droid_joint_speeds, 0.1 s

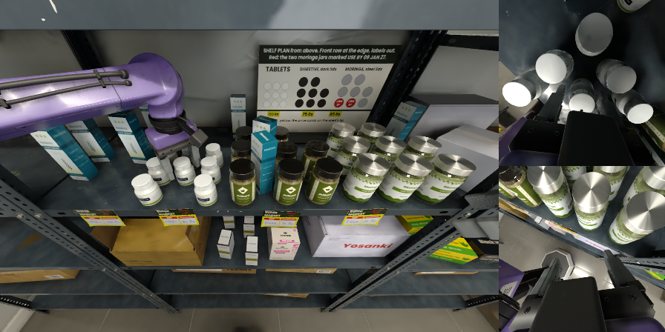R joints 137 106 99 124 -5 -142 52, 305 -393 1300, 43 31 -85, 58 -82 0, 82. L joints 151 34 53 97 -14 -110 126, 471 176 1267, 7 7 -100, 70 -72 0, 62. Torso joints 826. Base. Head 0 40. Camera 136 0 1552, 77 0 -64, 0 -100 0

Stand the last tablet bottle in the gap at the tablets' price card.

[0.00, -0.02, -0.01, 0.00, -0.02, 0.02, 0.00, 0.13, 0.24, -0.22, 0.02, 0.12, -0.38, -0.09, 0.05, 0.34, 0.000, 0.000, 0.000, 0.00, 0.00, 0.00]
